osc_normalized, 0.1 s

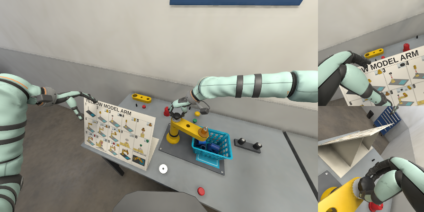R 460 -76 230, 0 -1 -100, 27 96 -1, 28, tips 12 19 104, 20 59 105, 5 60 104. L 419 308 310, -3 -42 -91, -100 9 0, 81, tips 13 10 103, 18 -89 104, 3 -90 105. Base. Head 2 40. Camera 116 2 629, 72 2 -70, 3 -100 0

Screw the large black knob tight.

[0.001, -0.003, 0.001, 0.013, 0.005, -0.043, 0.66, 0.000, 0.000, 0.000, 0.000, 0.000, 0.000, 0.000, 0.000, 0.000, 0.000, 0.000, 0.000, 0.000, 0.000, 0.000, -1.00, 0.000, 0.000, 0.000, 0.000, 0.000, 0.000, 0.000, 0.000, 0.000, 0.000, 0.000, 0.000, 0.000, 0.000]
